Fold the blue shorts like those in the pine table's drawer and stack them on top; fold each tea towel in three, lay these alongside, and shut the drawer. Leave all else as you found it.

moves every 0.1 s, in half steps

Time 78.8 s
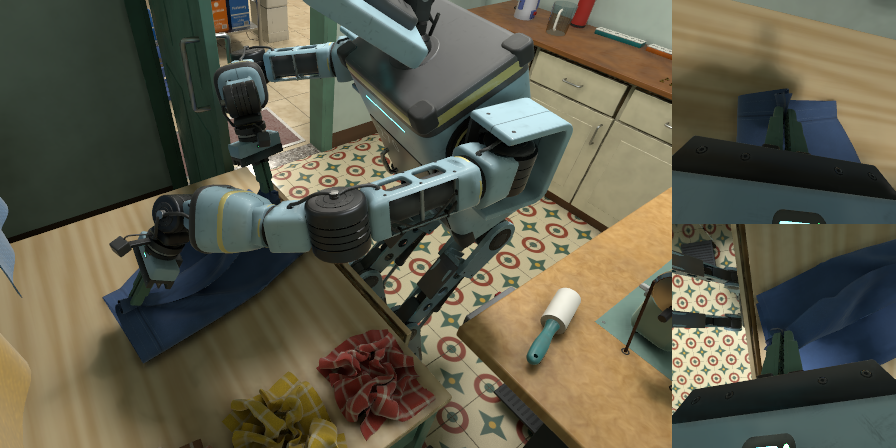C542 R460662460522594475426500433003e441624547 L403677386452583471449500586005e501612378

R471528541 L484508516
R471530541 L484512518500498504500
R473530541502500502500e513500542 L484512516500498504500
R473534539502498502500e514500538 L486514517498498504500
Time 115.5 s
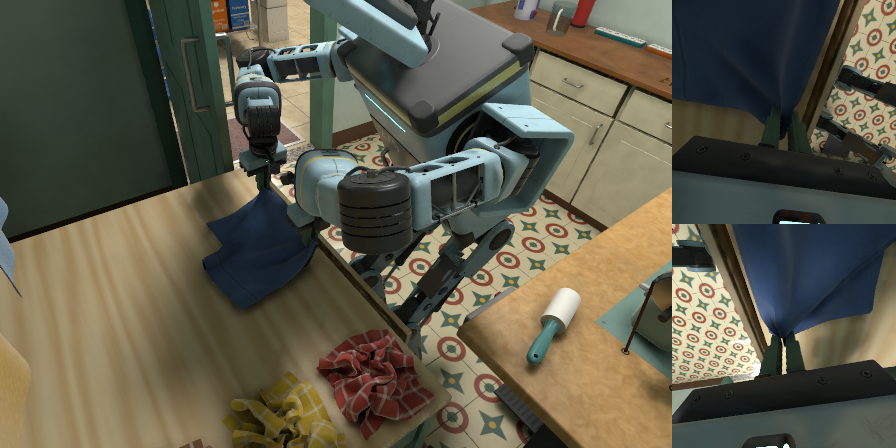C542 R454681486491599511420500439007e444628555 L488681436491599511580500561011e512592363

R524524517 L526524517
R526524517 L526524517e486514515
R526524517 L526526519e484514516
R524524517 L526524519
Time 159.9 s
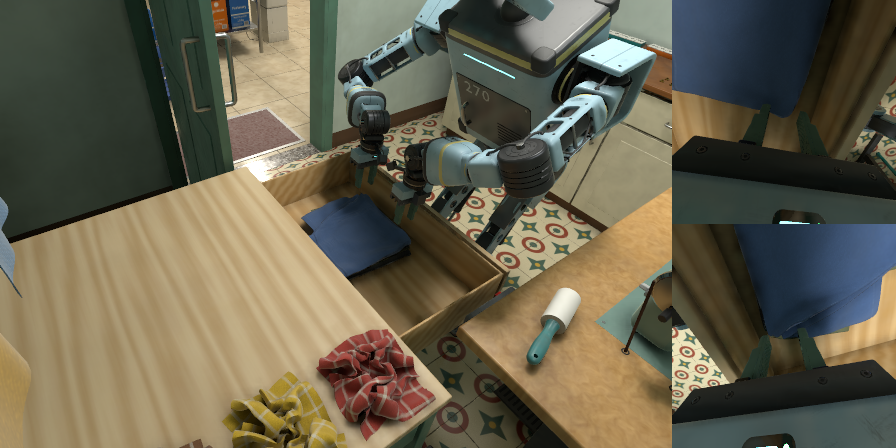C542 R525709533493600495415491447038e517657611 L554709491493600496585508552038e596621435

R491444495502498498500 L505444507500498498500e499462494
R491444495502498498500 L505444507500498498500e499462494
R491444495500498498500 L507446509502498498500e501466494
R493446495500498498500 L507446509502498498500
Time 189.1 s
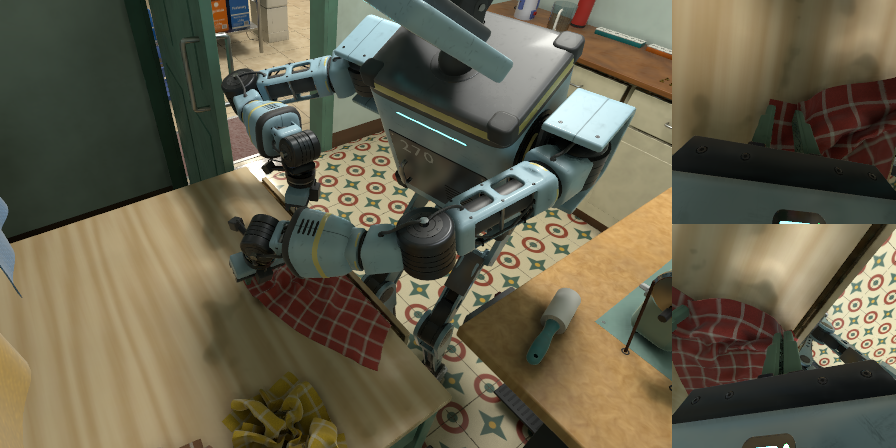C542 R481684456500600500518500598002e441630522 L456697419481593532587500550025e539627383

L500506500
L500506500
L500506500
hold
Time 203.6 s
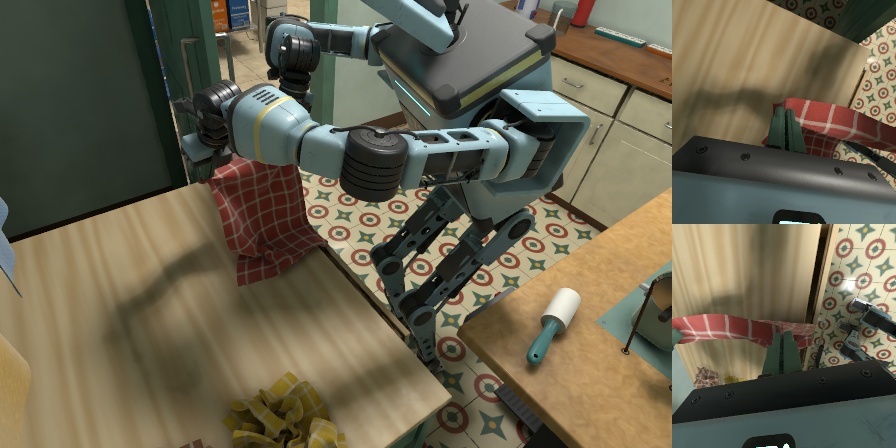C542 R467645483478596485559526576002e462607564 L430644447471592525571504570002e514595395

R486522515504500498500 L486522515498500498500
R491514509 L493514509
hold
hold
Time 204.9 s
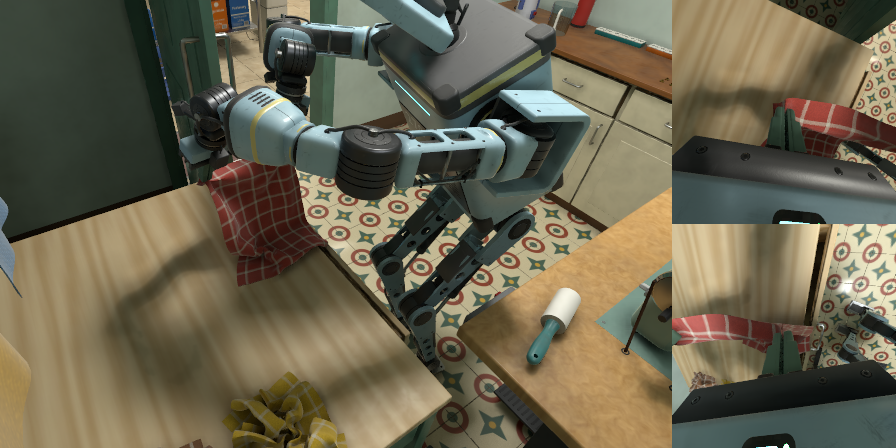C542 R465646485478596486559525577002e463609567 L428646449471593524571504570002e512596398

R488476521498500502500e505484523 L486476520502500504500
R486478520e507484527 L486478518502500504500
R486478520498500502500e507490525 L486478520501500506500
R486476520 L486476520503500506500
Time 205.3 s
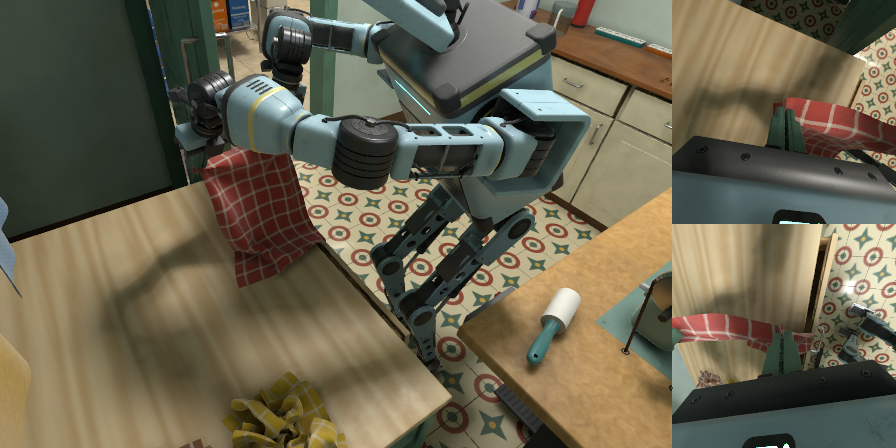C542 R462642489477596484558526577002e464605572 L426642453468591525571505570002e511594402

R490478521 L488480519504500504500
R488478521498500502500 L486476520502500504500
R483490524500502502500 L483490524500500504500
R478502530502502502500 L478502530500500504500
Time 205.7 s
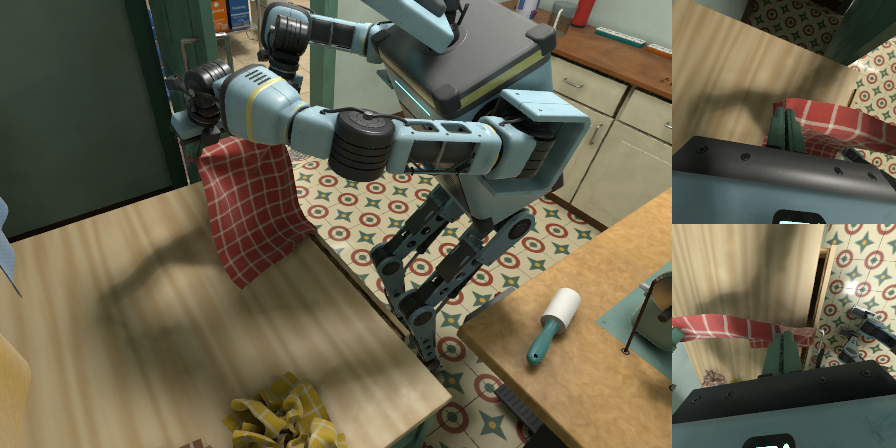C542 R459637494476596484558528576002e466604577 L422637458465590527571507570002e509594407

R476510529504502502500 L476510531502500504500
R476510529 L476510529502500504500
R476508529504500502500 L476510529500500504500
R476508531504500502500 L476508529500500504500
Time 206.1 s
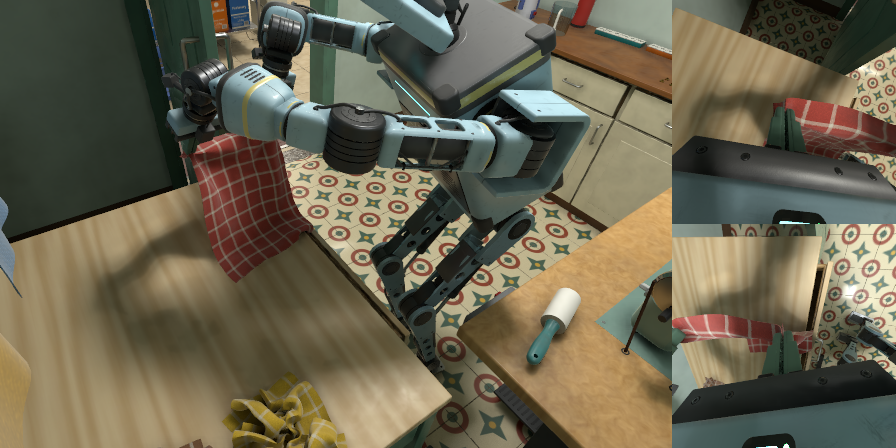C542 R454639500474596486558527577002e468606583 L417639464463589527571509570002e506596415

R476510531 L476508531500500504500
R479508528502502500500 L479508528500498504500
R488504517 L488506519
R495502506502500502500 L495502506500500502500
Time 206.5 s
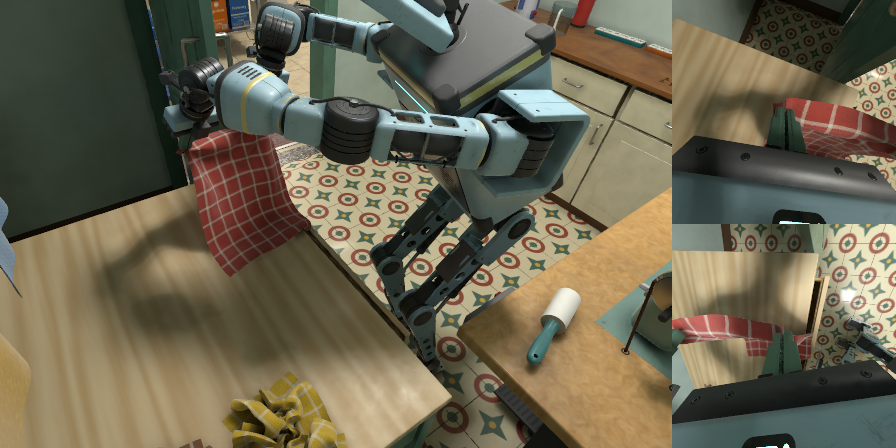C542 R450641506474596488559526576002e470607587 L413641470461588527570510570002e505598424

R500500500
hold
hold
hold
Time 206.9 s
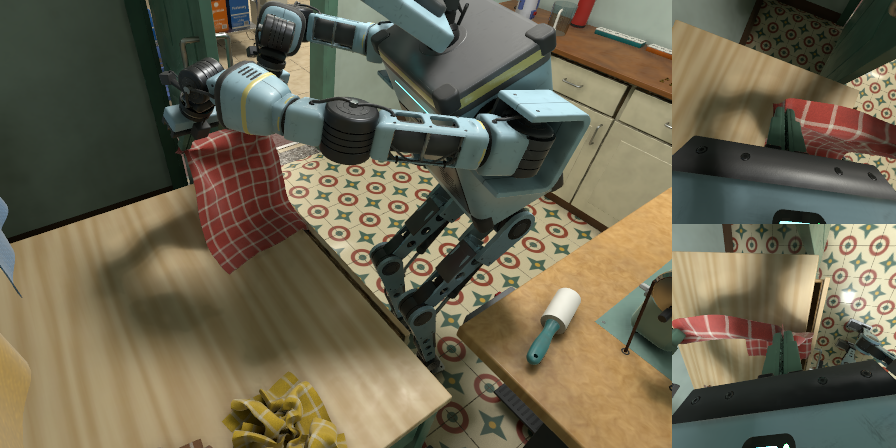C542 R450641506473595488558526577002e470607587 L413641470460588527571511570002e505598424

hold
hold
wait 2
R505510494500500496500 L505510494498500496500
R512520487499500494500 L512518487497500492500
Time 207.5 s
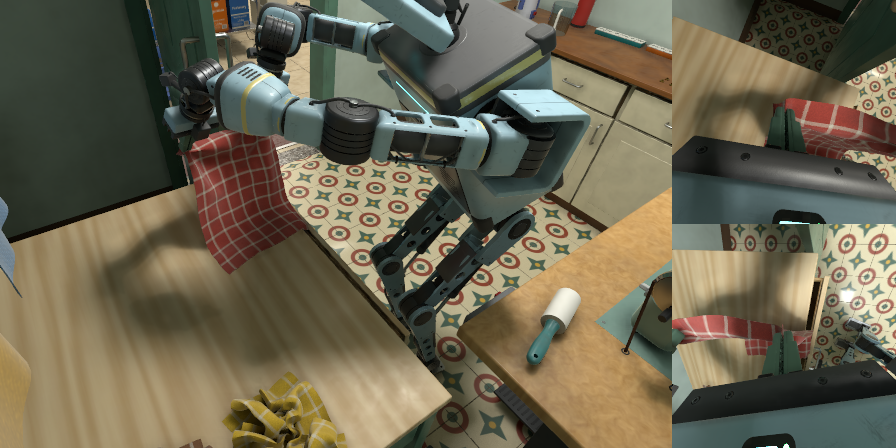C542 R450642506474596488559526577002e469607587 L413642469461588526571510570002e505598424

R514524485499500494500 L514524485495500491500e501502494
R514524485501498494500 L514524485495498491500e500496496
R514524485501498494500 L514522487495498489500e502502500
R514524485499500494500e497504494 L514522485495500489500e502508498
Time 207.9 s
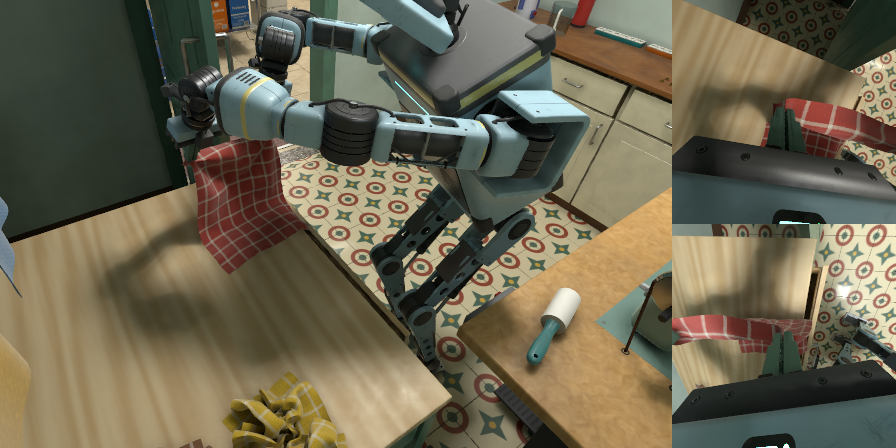C542 R454648502479597488559523577002e468610584 L417648466468592523571507570002e505598423

R516524484499500492500 L518526482495500491500
R519520478497498494500 L518522480495498491500
R523528476497498492500 L523530476493498489500
R521526478497498492500 L521524478493500491500
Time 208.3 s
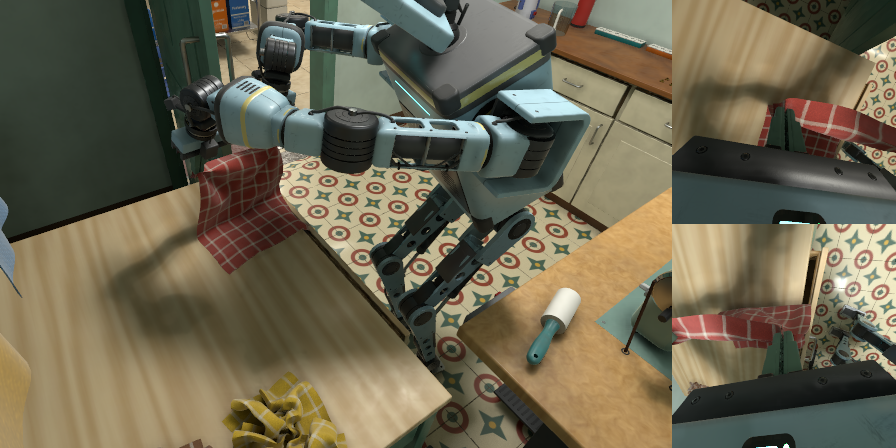C542 R457652498483598486560521577002e467611582 L420652462474595519571505570002e505600420

R520526480499498492500 L521526478493500491500
R523526478499498494500 L521526478493500491500
R523526478497500494500 L521526478493500491500
R523524478497500492500 L520526480493500489500
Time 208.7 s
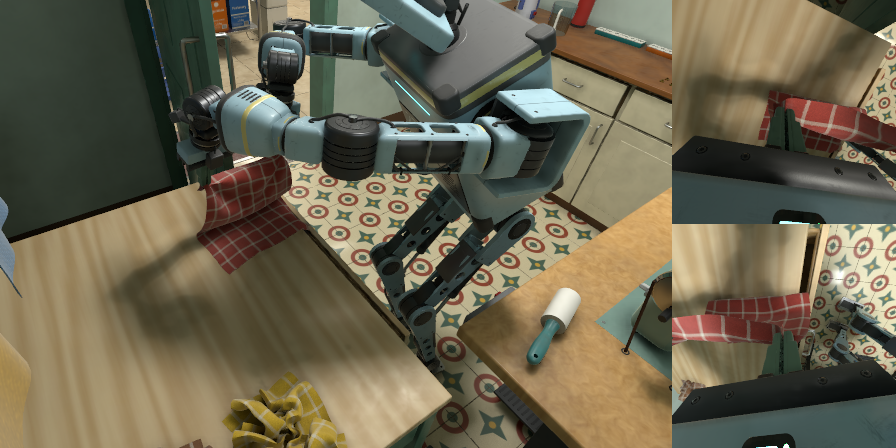C542 R462658493489598484560519578002e466615579 L425658457481597514571504570002e506602417

R521524478499498492500 L521526478493498489500
R521526478499498492500 L521524478493498491500
R520524480497500494500 L521524478495500493500
R520524480498500496500 L520524480495500493500
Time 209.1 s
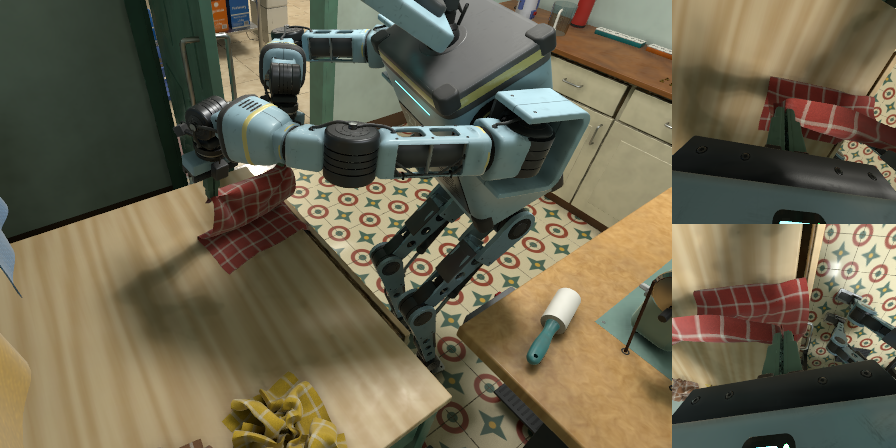C542 R467664489495598482560517578002e466618575 L430664453487599509571503570002e506603414

R518524482498498496500 L518524482495500493500e503502488
R518524482498498496500 L518524482495500493500e503502488
R518524482498500496500 L518524482495500493500e503504488
R518524480498500496500 L518526480497500492500
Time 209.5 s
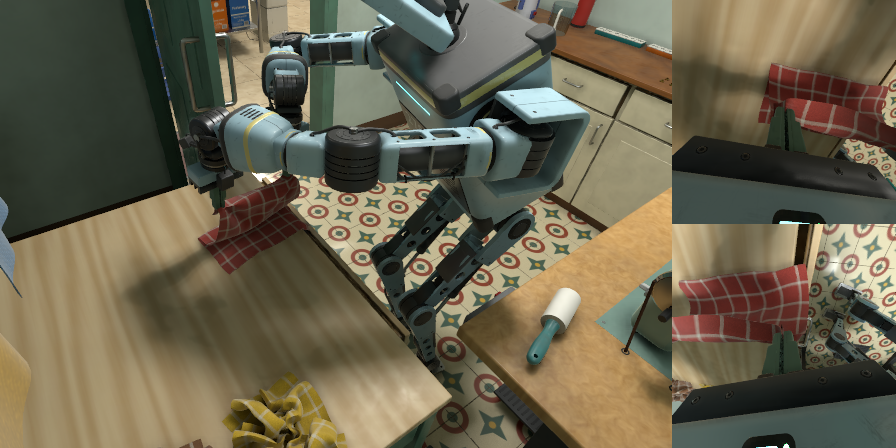C542 R471669485498598482560516578002e465622572 L434669449492599506571502570002e507604411

R518522480498500496500 L518524480497500492500
R518524482500500496500 L518524480495500493500
R518522482498500496500 L518522482495500493500
R518524480498498496500 L518522482495500493500
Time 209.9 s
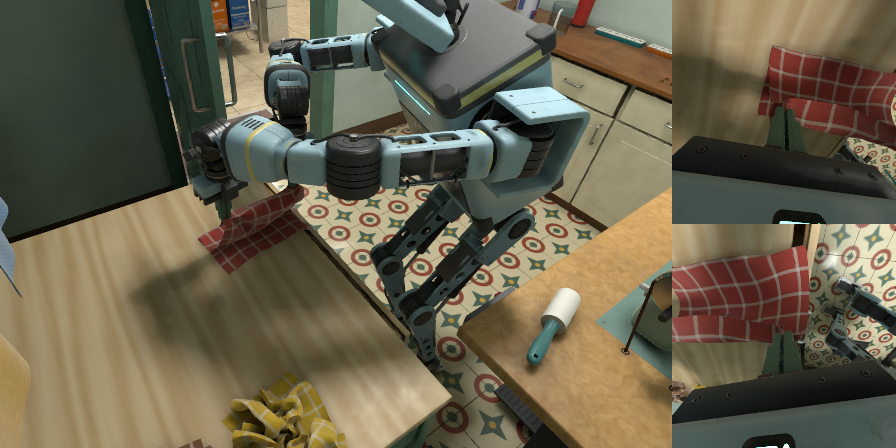C542 R475674481501598481561515578002e465625568 L438674444497600503571500570002e507606409

R518524480498500496500 L518524482495500493500
R516522482498500496500e498508484 L516524482497500494500
R511514491 L510514487
R504504496 L504504496
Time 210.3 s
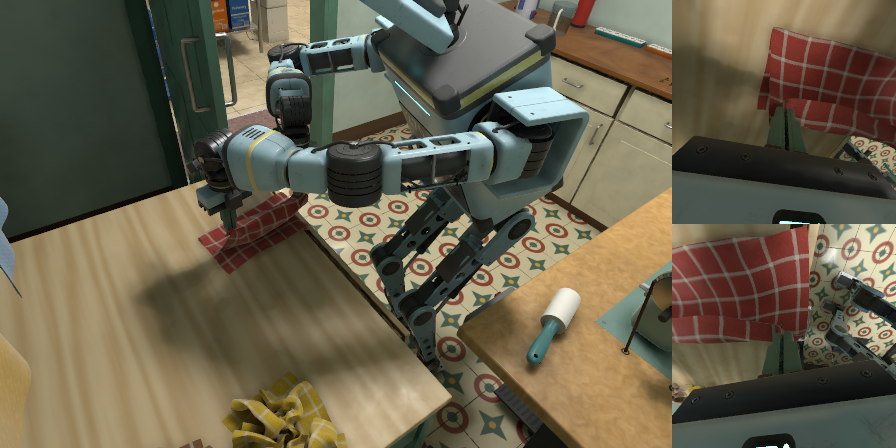C542 R478678478503598480561514578002e465628565 L441678441501600501571499570002e508609407

hold
hold
hold
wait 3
R509500493 L507502491498498500500
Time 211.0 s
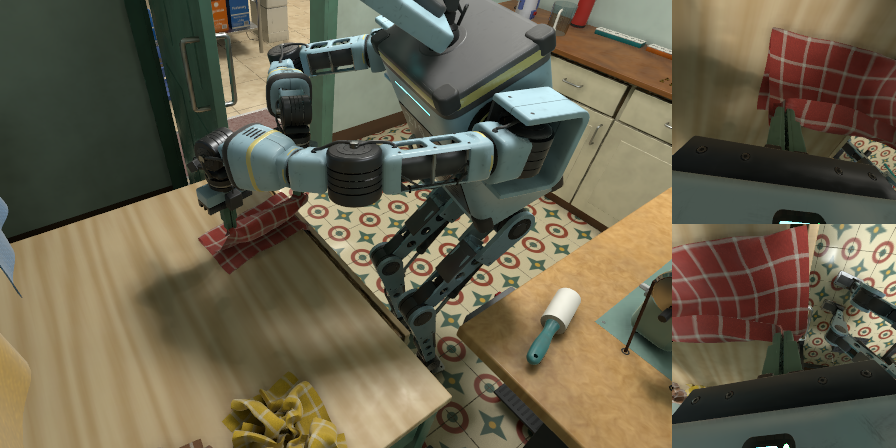C542 R478678478503598480561514578002e465628565 L441678442500600500571499570002e508608407

R516502484 L516502482496498498500
R521502478502500500500 L521502476e507486477
R520502480 L521502478498500498500e509490475
R520502480 L521502478496500498500e509494477
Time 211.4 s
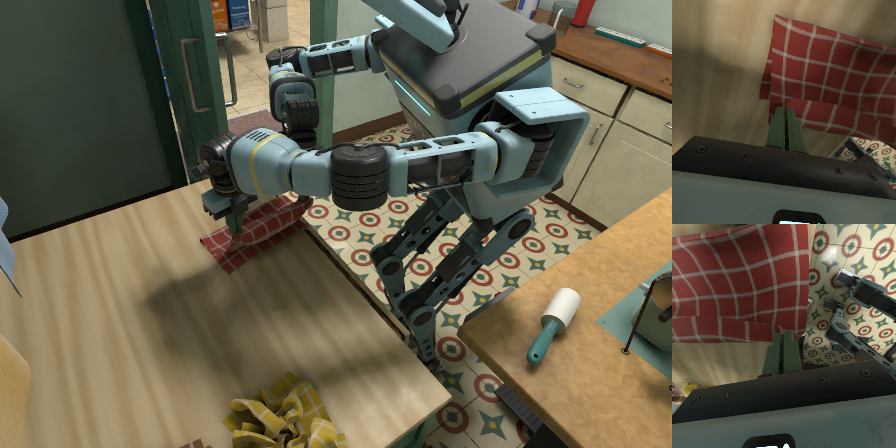C542 R482678473503598481561514578002e464628560 L445678437502600498571500571002e510607402

R520504480500498500500 L520502480
R520502480 L519500478496500498500
R518504482 L518504482
R507512493504500502500 L507512493500500500500
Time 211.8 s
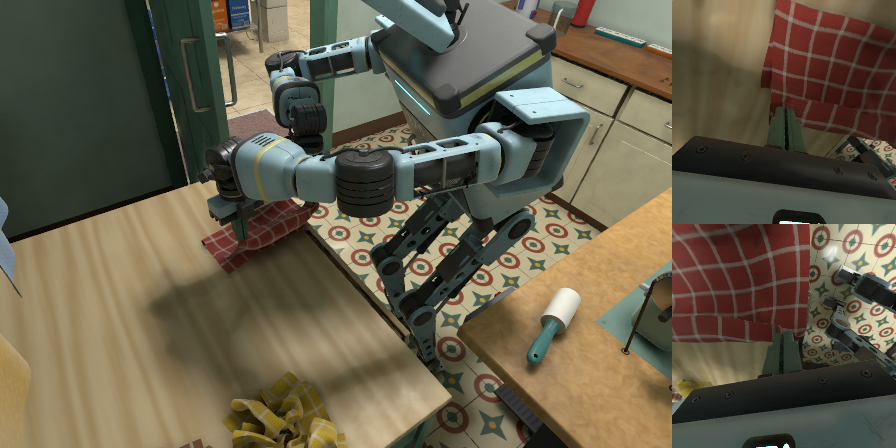C542 R486679469503598481560514579002e464629554 L449679433503600496571500571002e512606397

R495522506506502503500 L494522503504500502500
R491528511508502503500 L487528509506500505500
R488528513507502505500 L487528511505500507500
R489526511507500505500 L487526511505500507500
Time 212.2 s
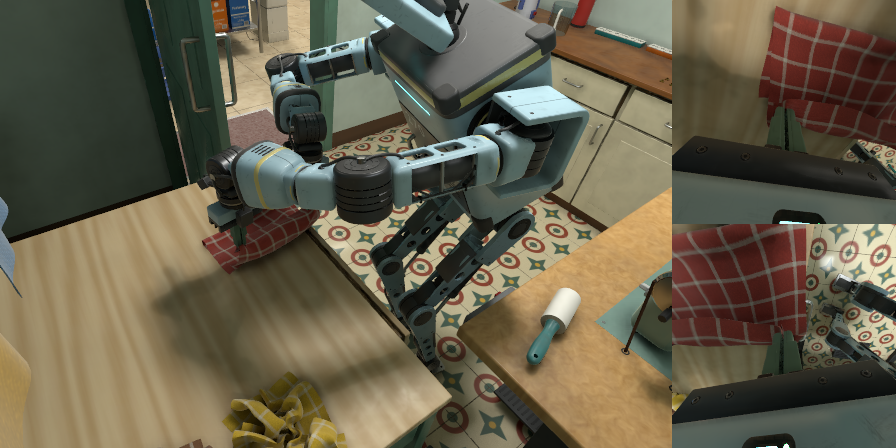C542 R484685472499599486560511579002e465631553 L447685435500600500571500570002e512610398

R488526513507500505500 L486526513505500507500
R484520514506500505500 L484522516506500505500
R482514520506500503500 L482514518506500505500
R479512522506502503500 L480510520504500504500
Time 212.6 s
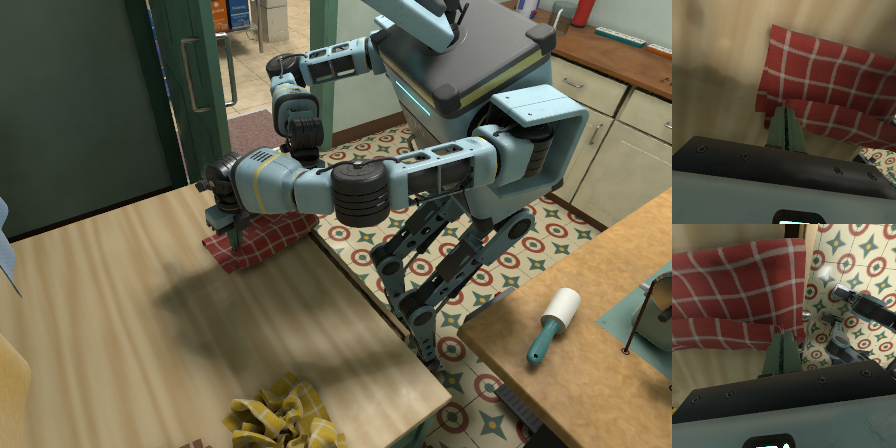C542 R481688474497599490560510579002e465632555 L444688438497600503571500570002e511613400

R479512522506502503500 L480512520504500504500
R479512522506500503500 L479512522504500504500
R479512522506500503500 L480512520504500504500
R480512520504500504500e499492512 L479512522506500505500e493506525
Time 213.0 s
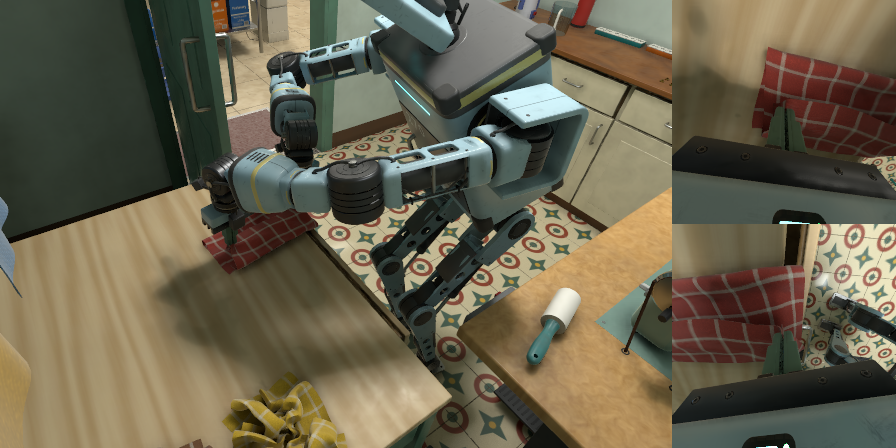C542 R476691480494600495560508579002e465632558 L439691443493600506571500570002e509616405

R480510520504500504500 L479510522506498505500
R479510522506500503500 L480510520504500504500
R482510520506500503500 L482512518504500504500
R488508513 L487508511
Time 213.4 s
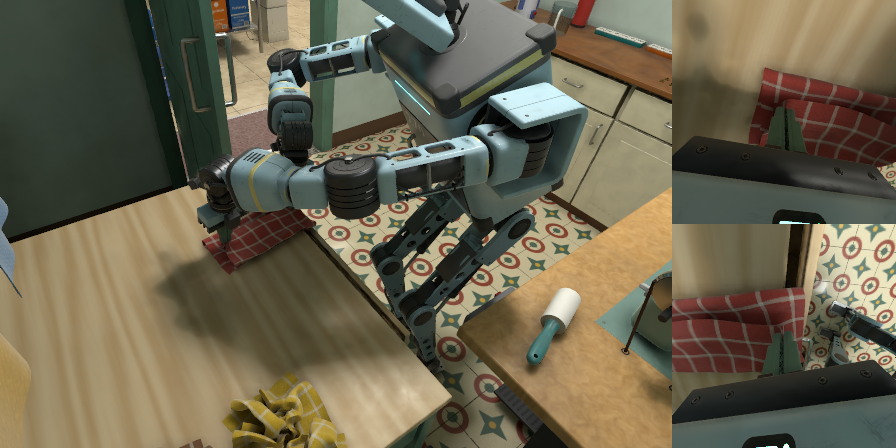C542 R472693484492600498560507580002e465631560 L435694447490599509571500571002e508618410

L495502506
hold
hold
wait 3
R493504505 L498506502
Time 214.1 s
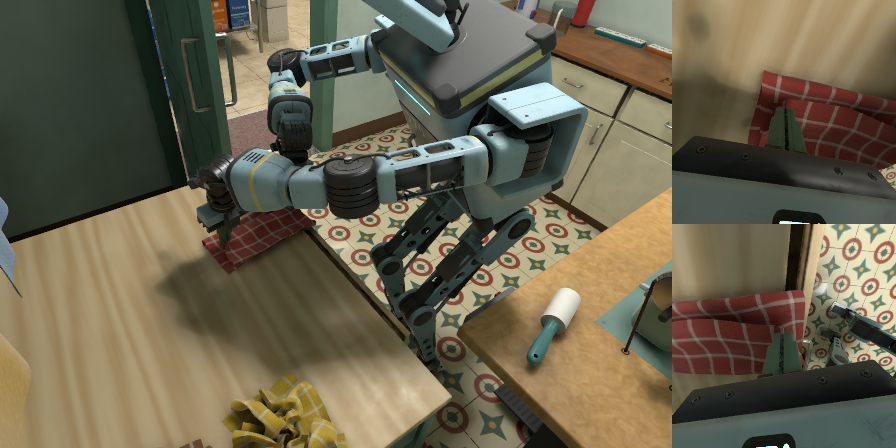C542 R472694484491600498560507580002e465631561 L434694447490599509571500571002e508619411

R489510509500502500500 L495512506
R486514513 L493514507500502500500
R489514511 L493512507
R493508507
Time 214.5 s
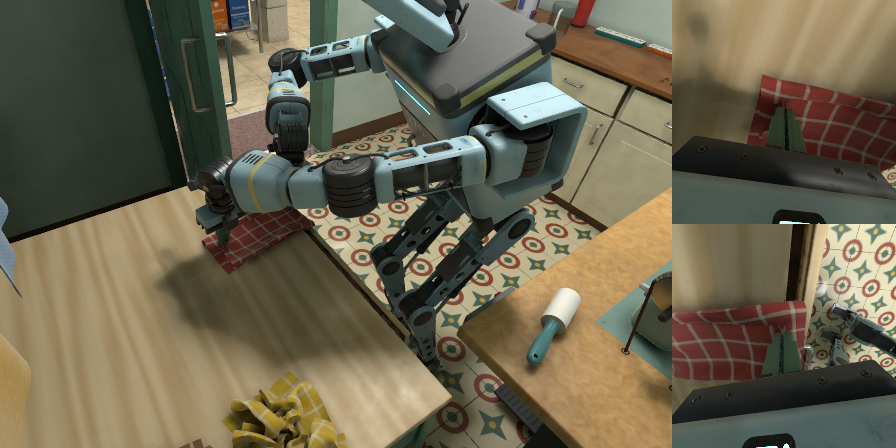C542 R469696486491600498561507579002e466632563 L433696448490599510571500570002e507621414

hold
hold
hold
R500500500500500500531 L500500500500500500531
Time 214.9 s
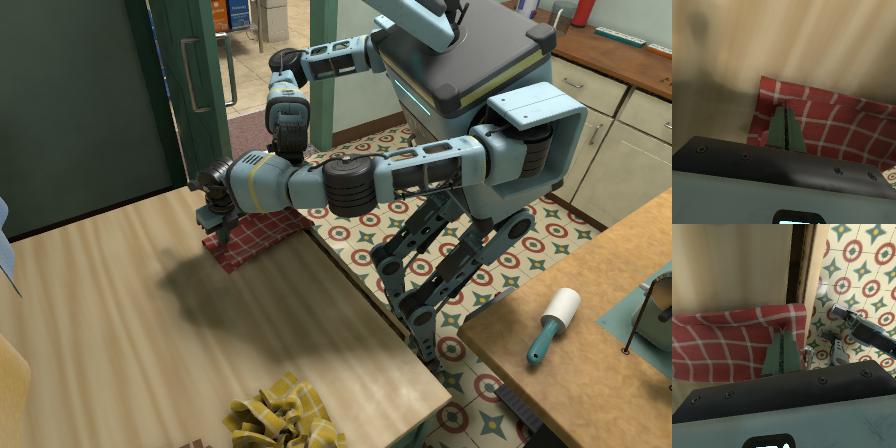C542 R469696487491600498561507579005e466632564 L433696448490599510571500570002e507621415

hold
hold
hold
hold
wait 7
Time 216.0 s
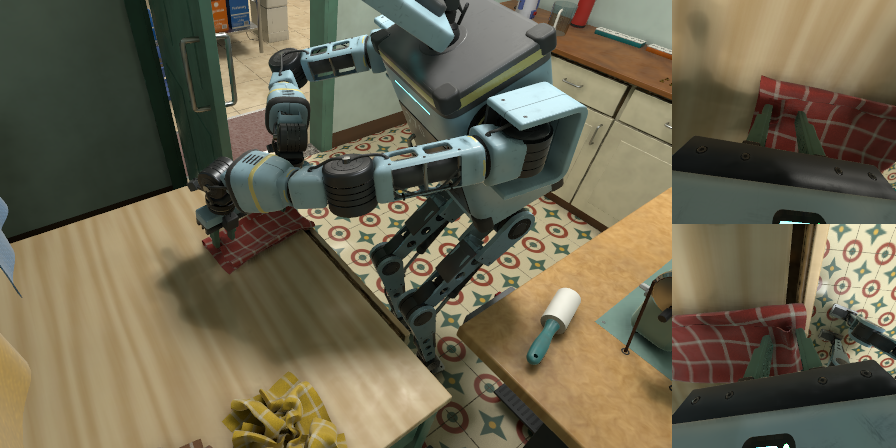C542 R469696487491600498561507579033e466632564 L433696448490599510571500570033e507621415

R500484500 L500484500
R502468500 L500468500
R502458500 L500458500502500498500
R500460498500498498500 L502460498502498498500
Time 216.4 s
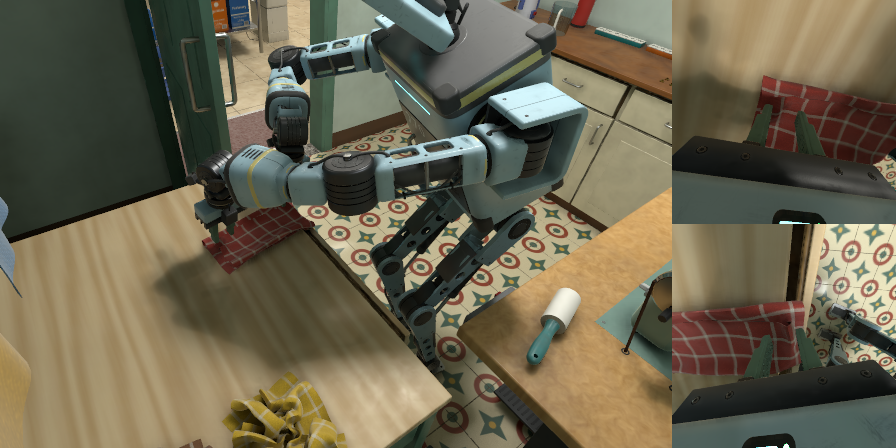C542 R469691487491600498561507579033e465630564 L433691448490599510571500570033e507618413

R499460492500488498500e493476495 L512460487502494500500
R502462486498476498500e491472493 L525462473500490500500
R504460482498470498500 L532460463500486502500e518458434
R504460482498470498500 L534460466502486502500e521460436
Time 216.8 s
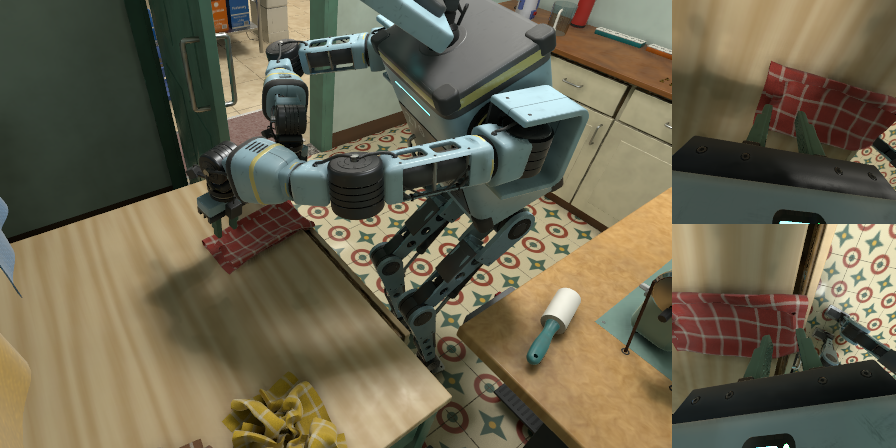C542 R469682484494600496549507587033e464624563 L437682444489599510566500575033e510611402

R502460482498470498500 L532458467502486500500
R502462482498470498500 L532462467502486500500
R502460482498470498500 L532460467502486500500
R502460482498470498500 L532462465502488500500
